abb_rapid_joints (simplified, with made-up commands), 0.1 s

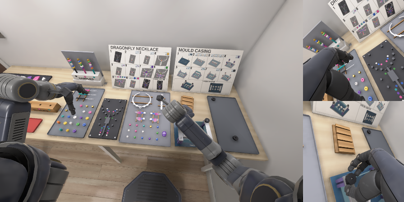R joints 23 27 -67 104 -12 -112 81, 442 -120 84, 0 1 -100, 73 -69 -1, 29, tips 14 24 124, 25 69 125, 3 68 125, -10 43 57, -22 41 51. L joints 89 53 -62 119 58 -92 9, 404 369 229, 0 0 -100, -100 0 0, 96, tips 15 12 123, 21 -106 124, 4 -106 125, -13 -107 122, -28 -104 102. Torso joints 661. Base. Camera 107 8 664, 60 5 -80, 9 -100 0
T_ROB_R: MoveAbsJ [22.7,27.3,-67.3,103.8,-12.5,-111.7,81.3], v10, fine, tool0;
T_ROB_R: g_MoveTo 29.2;
T_ROB_R: Set_thumb [14.4,24.2,124.0];
T_ROB_R: Set_index [25.1,68.9,125.2];
T_ROB_R: Set_middle [3.2,67.9,125.4];
T_ROB_R: Set_ring [-9.8,42.5,56.5];
T_ROB_R: Set_little [-21.8,41.2,51.4];
T_ROB_L: MoveAbsJ [89.0,53.3,-61.6,118.8,57.6,-92.0,8.7], v10, fine, tool0;
T_ROB_L: g_MoveTo 96.0;
T_ROB_L: Set_thumb [15.1,12.0,123.1];
T_ROB_L: Set_index [21.1,-105.7,124.2];
T_ROB_L: Set_middle [4.0,-106.2,125.3];
T_ROB_L: Set_ring [-12.5,-106.9,121.5];
T_ROB_L: Set_little [-28.1,-104.4,102.2];
Set_torso [660.9];
Set_base [0.0,0.0,0.0];

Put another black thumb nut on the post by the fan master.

T_ROB_R: MoveAbsJ [22.7,27.3,-67.3,103.8,-12.4,-111.7,81.3], v10, fine, tool0;
T_ROB_R: g_MoveTo 36.9;
T_ROB_R: Set_thumb [15.1,20.9,124.0];
T_ROB_R: Set_index [24.6,71.7,125.2];
T_ROB_R: Set_middle [5.4,72.4,125.4];
T_ROB_R: Set_ring [-9.8,41.3,61.0];
T_ROB_R: Set_little [-20.7,39.2,54.9];
